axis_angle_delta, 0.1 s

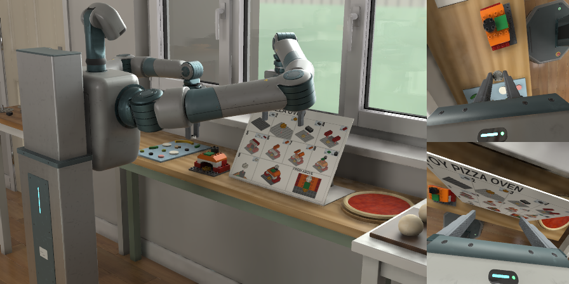R 543 -374 242, 0 0 -100, 13 -99 0, 128. L 540 65 110, 0 0 -100, -100 8 0, 31. Base. Camera -1018 -1534 692, 70 67 -26, 69 -72 0

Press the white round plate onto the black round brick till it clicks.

right position: 0.0 0.0 0.0
left position: -0.5 -7.4 1.0; rotation: -0.11 0.06 0.99 4.0; gripper: 1.8
base: 0.0 0.0 0.0
